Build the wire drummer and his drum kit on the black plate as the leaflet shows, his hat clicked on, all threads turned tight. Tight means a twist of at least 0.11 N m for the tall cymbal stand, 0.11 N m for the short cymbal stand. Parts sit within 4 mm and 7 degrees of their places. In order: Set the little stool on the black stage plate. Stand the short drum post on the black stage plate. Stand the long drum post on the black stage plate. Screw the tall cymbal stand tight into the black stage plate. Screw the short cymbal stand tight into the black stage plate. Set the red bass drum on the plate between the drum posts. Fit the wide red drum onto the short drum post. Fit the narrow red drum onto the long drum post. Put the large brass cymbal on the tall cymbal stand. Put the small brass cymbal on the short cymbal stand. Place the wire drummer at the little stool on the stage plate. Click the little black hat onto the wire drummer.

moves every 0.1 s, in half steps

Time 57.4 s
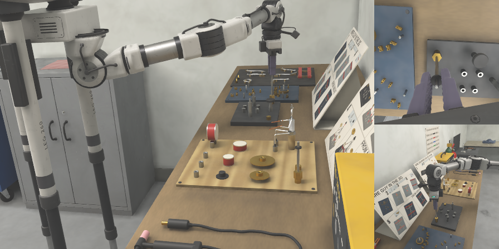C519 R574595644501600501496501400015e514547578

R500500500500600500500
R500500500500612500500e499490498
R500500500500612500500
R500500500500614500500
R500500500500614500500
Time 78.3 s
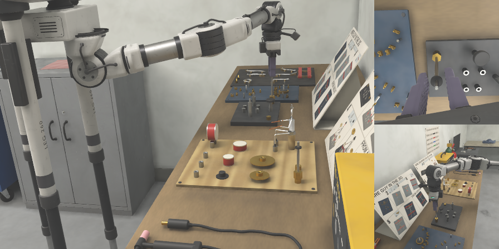C519 R574596645500600500501500400025e514547578

R500500500500470500500
hold
R500500500500500500475
hold
hold
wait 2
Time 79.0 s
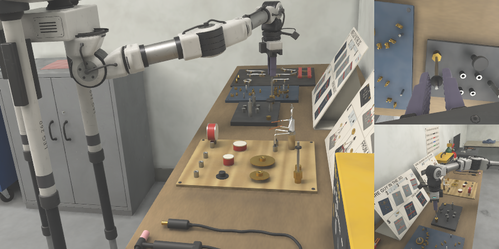C519 R574596644500600500507500400015e514548578

hold
R500500500500508500500
R500500500500544500500
R500500500500586500500e499494498
R500500500500608500500
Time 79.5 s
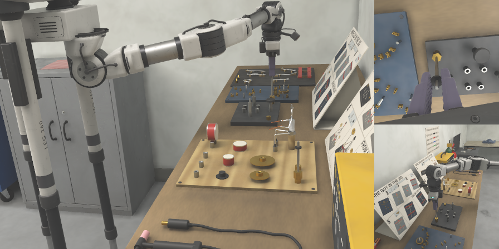C519 R574596644500600500479500402015e514547578

R500500500500614500500
R500500500500614500500e500496498
R500500500500614500500
R500500500500614500500
R500500500500614500500e500494500
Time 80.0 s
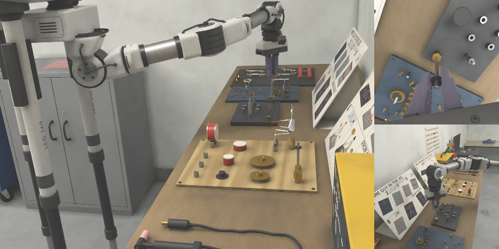C519 R574596644501600501407501464015e514547577

R502500500500616500500
R502500500500616500500
R502500500500614500500e500494502
R502500500500614500500
R502500500500614500500
